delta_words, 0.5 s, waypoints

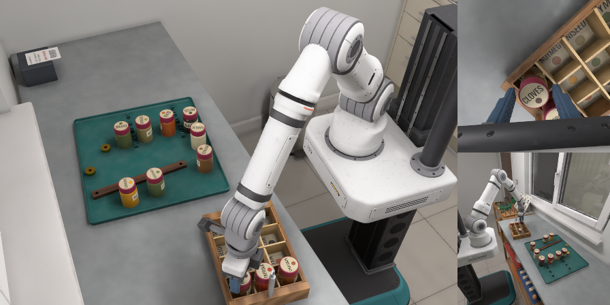R 31 981 569, 0 100 0, 37 0 93, 55. Base. Camera 1071, 0 71 70, 100 0 0

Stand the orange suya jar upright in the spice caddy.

R left 30 up 52 away 79 ccw 8 B500500500
